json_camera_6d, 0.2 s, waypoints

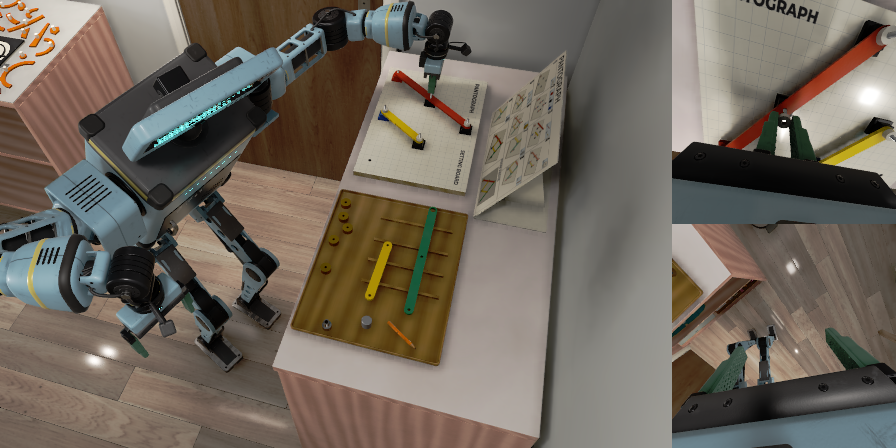R -334 206 1112, 4 59 80, -62 65 -45, 110. L 294 -420 1729, 4 59 80, -26 78 -56, 17. Base. Camera 1239, -4 -59 -80
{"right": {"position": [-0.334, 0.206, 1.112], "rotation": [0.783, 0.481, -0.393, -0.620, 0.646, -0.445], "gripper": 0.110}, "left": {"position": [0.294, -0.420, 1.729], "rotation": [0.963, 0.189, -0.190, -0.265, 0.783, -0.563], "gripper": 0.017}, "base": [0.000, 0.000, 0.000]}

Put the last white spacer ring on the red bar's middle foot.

{"right": {"position": [-0.334, 0.206, 1.112], "rotation": [0.783, 0.481, -0.393, -0.620, 0.646, -0.445], "gripper": 0.110}, "left": {"position": [0.295, -0.419, 1.729], "rotation": [0.963, 0.190, -0.190, -0.265, 0.783, -0.563], "gripper": 0.012}, "base": [0.000, 0.000, 0.000]}
